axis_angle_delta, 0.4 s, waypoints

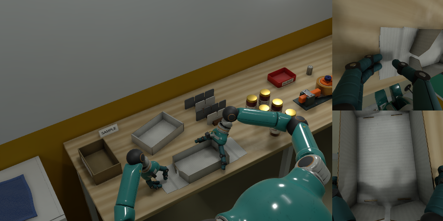R 529 -93 18, 1 48 -88, 100 -6 -2, 126, tips 0 -102 125, 12 102 129, -12 102 129. L 531 165 24, -2 -45 -89, -2 -89 45, 21, tips 0 18 145, 12 -20 147, -12 -20 147. Camera -514 709 1444, 66 -37 -65, -54 -84 -6

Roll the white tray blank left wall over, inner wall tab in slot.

right position: 0.0 0.0 -1.5; rotation: 0.83 0.55 -0.03 0.9; thumb: 0.0 0.2 0.2; index: 0.0 0.0 0.0; middle: 0.0 0.3 -0.2
left position: 0.1 -0.9 0.9; rotation: -0.93 0.19 -0.31 0.5; gripper: 0.9; thumb: 0.0 0.0 0.0; index: 0.0 0.5 -0.1; middle: 0.0 0.7 -0.2
